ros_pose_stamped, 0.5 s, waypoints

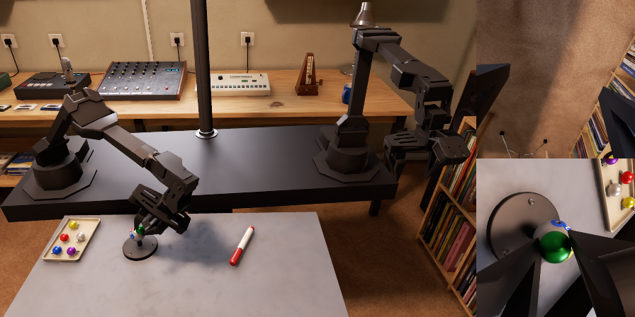R 357 -161 85, -17 -62 -77, -16 -75 64, 21. L 396 473 233, 1 6 -100, 0 100 6, 66. Camera 977 30 682, -84 7 -54, 8 100 -1
right_pose: {position: {x: 0.3567, y: -0.1606, z: 0.0846}, orientation: {x: 0.933, y: -0.108, z: -0.055, w: 0.338}}
right_gripper: {position: 0.0208}
left_pose: {position: {x: 0.3965, y: 0.4726, z: 0.2326}, orientation: {x: 0.002, y: 0.999, z: 0.032, w: 0.005}}
left_gripper: {position: 0.0660}

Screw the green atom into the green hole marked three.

right_pose: {position: {x: 0.3575, y: -0.1602, z: 0.0843}, orientation: {x: 0.745, y: -0.574, z: 0.128, w: 0.315}}
right_gripper: {position: 0.0165}
left_pose: {position: {x: 0.3966, y: 0.4726, z: 0.2326}, orientation: {x: 0.002, y: 0.999, z: 0.032, w: 0.005}}
